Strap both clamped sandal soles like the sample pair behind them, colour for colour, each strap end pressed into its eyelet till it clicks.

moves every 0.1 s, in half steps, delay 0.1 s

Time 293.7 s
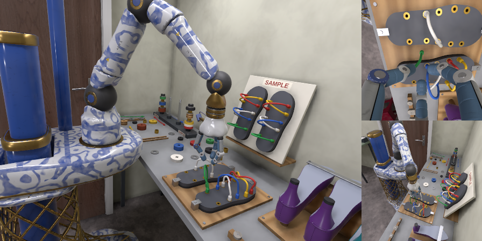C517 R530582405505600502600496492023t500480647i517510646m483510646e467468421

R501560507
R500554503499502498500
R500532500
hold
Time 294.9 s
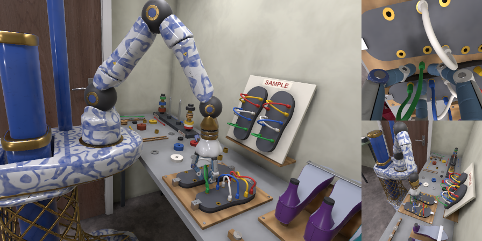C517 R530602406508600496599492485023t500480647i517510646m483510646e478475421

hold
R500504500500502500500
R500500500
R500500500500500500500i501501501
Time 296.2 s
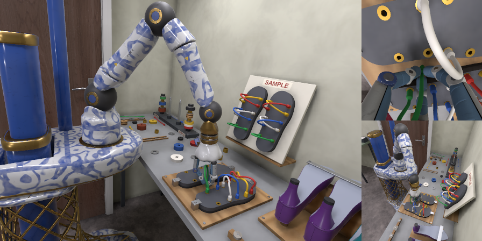C517 R531605406508600496598492485006t500490647i509506647m490506647e480477420

Rt500507496i491494495m508495495
Rt500508496m508495495
hold
hold
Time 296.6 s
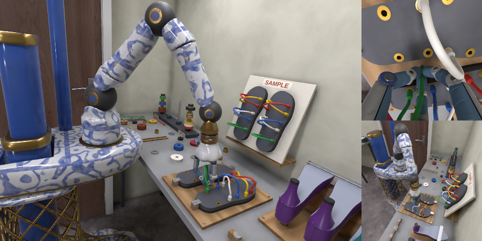C517 R531605406508600496598492485004t500491647i509506647m491505647e480476420

hold
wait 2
R502496499
R502472496500502500500
R501450492502508499500
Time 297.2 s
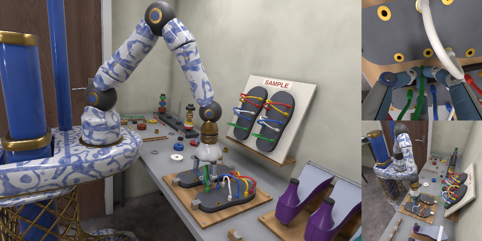C517 R531605406508600496598492485004t500491647i509506647m491505647e480476420

R503446485504522502500
R505456478507536502500
R508470475508544504500
R506478472507548502500
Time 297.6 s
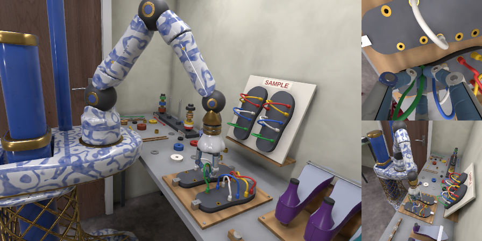C517 R531595403507600498595493470004t500491647i509506647m491505647e475473421

R506486472507548502500
R507490471507546505500
R507494471507546505500
R506496472507546505500
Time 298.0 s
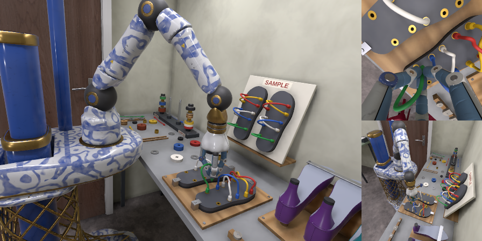C517 R533592397505600501580497440004t500491647i509506647m491505647e475473420

R506496472505546503500
R507496471505546503500
R507498471505548506500
R506498472505546506500
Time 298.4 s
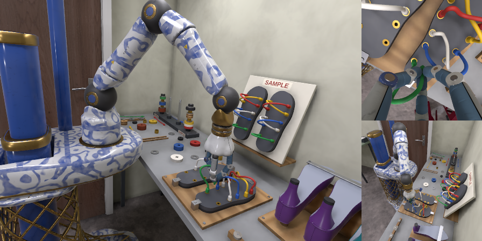C517 R534591391502600504555502417004t500491647i509506647m491505647e478476418

R506500472505546506500
R506500472504546505500
R505502475504546507500
R505504478504546507500i491494495
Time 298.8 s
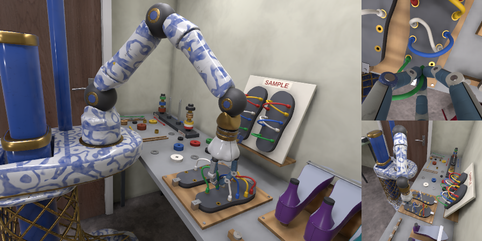C517 R535591386500600508524507403004t500491647i509506647m491505647e482479417

R505506481504542507500
R505508481502538506500e513516487
R503512485501532504500
R501514489501524504500
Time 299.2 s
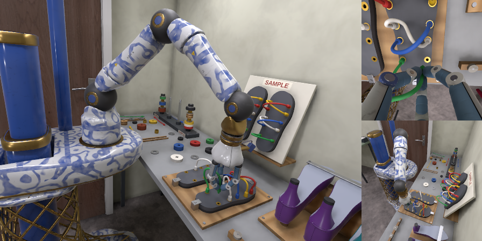C517 R536592381497599511493510401004t500491647i509506647m491505647e485482415

R500510497
hold
R500500500
hold
R500502500500500497500
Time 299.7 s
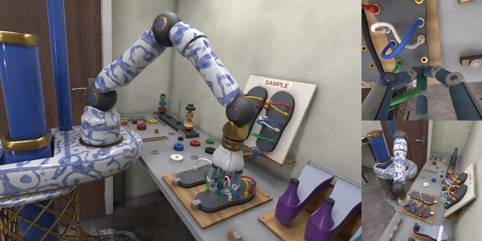C517 R536594380496599511482510402004t500491647i509506647m491505647e487484414

R503516500501502492500
R503528500501502486500
R500528500
R496518498
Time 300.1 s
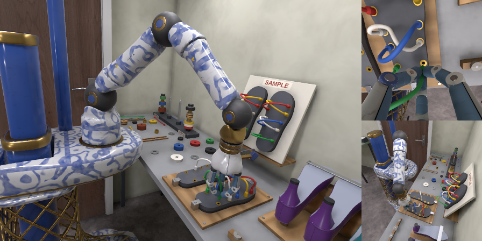C517 R537597380502599512482512402004t500491647i509506647m491505647e487484413

R497512500
R497512500
R497510500
R500512500
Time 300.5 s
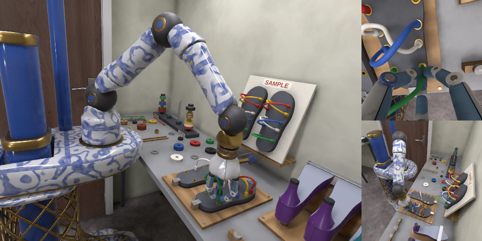C517 R536600380503599512482512402004t500491647i509506647m491505647e487485412

R501514502
R503518503
R503530503
R501544502500500500500
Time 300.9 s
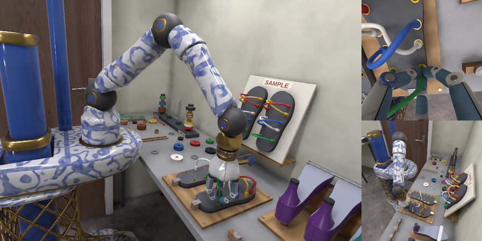C517 R536601380504599512482512402003t500491647i509506647m491505646e488485412

R500538500
hold
hold
R498516501500500500500t500507497i493497497m506498498
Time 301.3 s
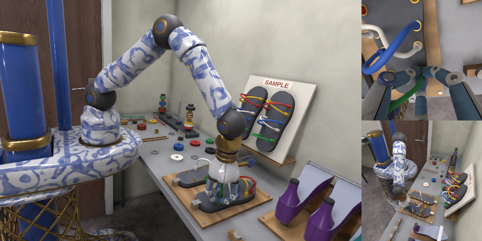C517 R537603380505599512483512402003t500490647i508504646m491503645e488486411

R500496500t500501499i499500499m501501500
R500478500t500494499i505504500m495504501
R500460500500500500500t500492500i507505501m493505501
R500448500t500492500i508504501m494505501
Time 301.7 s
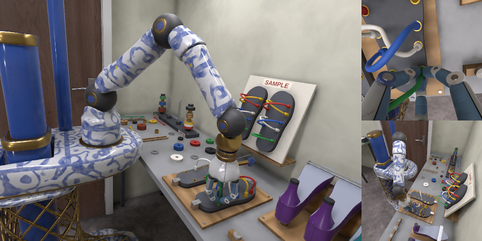C517 R537601380505599512483513402006t500488647i509505646m490505646e487485412

R500446500t500496501i505502501
R500452500t500499500i502501500m499501500
R500460500
R500476500
